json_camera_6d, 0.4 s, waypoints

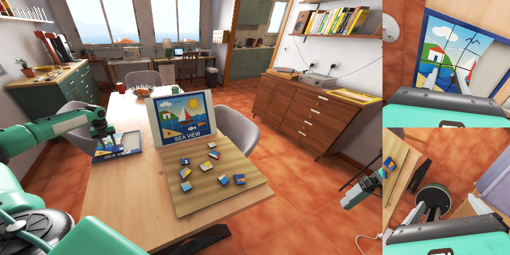R 415 189 295, 0 82 58, 91 24 -34, 110. L -477 96 797, 0 81 58, 89 -26 37, 44. Base. Camera 578, 0 -82 -58
{"right": {"position": [0.415, 0.189, 0.295], "rotation": [0.415, -0.525, 0.743, 0.910, 0.239, -0.339], "gripper": 0.110}, "left": {"position": [-0.477, 0.096, 0.797], "rotation": [-0.452, -0.517, 0.727, 0.892, -0.262, 0.368], "gripper": 0.044}, "base": [0.000, 0.000, 0.000]}

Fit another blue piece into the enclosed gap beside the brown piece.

{"right": {"position": [0.415, 0.189, 0.295], "rotation": [0.415, -0.526, 0.742, 0.910, 0.239, -0.339], "gripper": 0.110}, "left": {"position": [-0.475, 0.085, 0.788], "rotation": [-0.443, -0.518, 0.732, 0.896, -0.257, 0.361], "gripper": 0.055}, "base": [0.000, 0.000, 0.000]}
